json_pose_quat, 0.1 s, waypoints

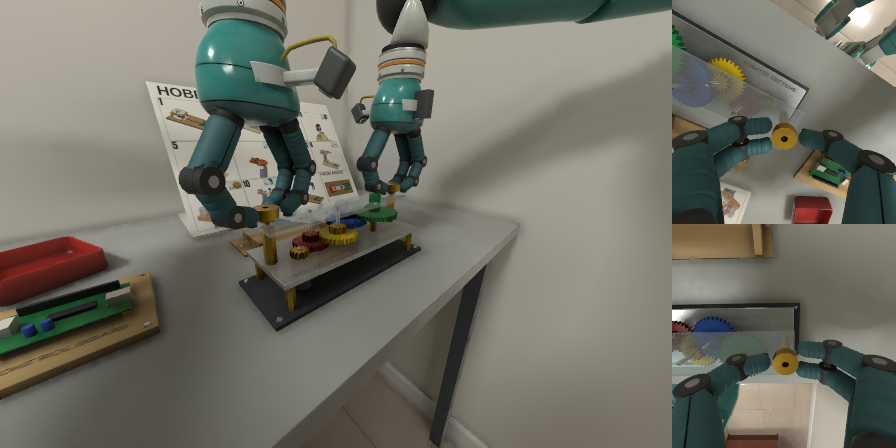R 456 -251 867, 0 0 -100, 33 -94 0, 25, tips 0 -22 129, 12 21 130, -12 19 130. L 396 -60 869, 0 0 -100, -68 73 0, 25, tips 0 23 129, 12 -19 130, -12 -19 130. Base. Camera 179 -38 940, 86 -38 -34, -40 -91 0
{"right": {"position": [0.456, -0.251, 0.867], "rotation": [0.002, -0.986, -0.167, 0.000], "gripper": 0.025, "thumb": [0.000, -0.022, 0.129], "index": [0.012, 0.021, 0.130], "middle": [-0.012, 0.019, 0.130]}, "left": {"position": [0.396, -0.060, 0.869], "rotation": [0.000, 0.365, -0.931, -0.002], "gripper": 0.025, "thumb": [0.000, 0.023, 0.129], "index": [0.012, -0.019, 0.130], "middle": [-0.012, -0.019, 0.130]}, "base": [0.000, 0.000, 0.000]}

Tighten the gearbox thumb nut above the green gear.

{"right": {"position": [0.453, -0.252, 0.865], "rotation": [0.003, -0.876, -0.482, 0.002], "gripper": 0.026, "thumb": [0.000, -0.023, 0.129], "middle": [-0.012, 0.021, 0.130]}, "left": {"rotation": [0.001, 0.648, -0.762, -0.003], "gripper": 0.026, "index": [0.012, -0.022, 0.131], "middle": [-0.012, -0.021, 0.130]}, "base": [-0.001, 0.000, 0.000]}
